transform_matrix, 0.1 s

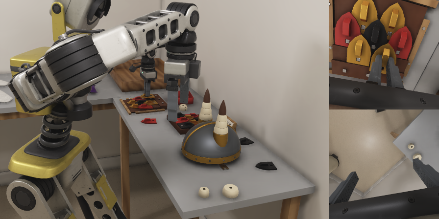R 379 -140 334, 0 0 -100, 0 100 0, 110. L 34 709 51, -2 -2 -100, -56 83 0, 11. Base. Camera 553 -944 651, -23 90 -37, 97 26 2
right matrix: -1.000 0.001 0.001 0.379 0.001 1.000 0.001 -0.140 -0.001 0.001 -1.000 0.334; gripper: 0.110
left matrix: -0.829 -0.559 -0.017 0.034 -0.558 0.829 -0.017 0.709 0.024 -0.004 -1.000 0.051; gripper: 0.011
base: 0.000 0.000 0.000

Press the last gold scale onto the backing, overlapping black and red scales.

left matrix: -0.829 -0.559 -0.018 0.034 -0.559 0.829 -0.015 0.709 0.023 -0.002 -1.000 0.046; gripper: 0.000
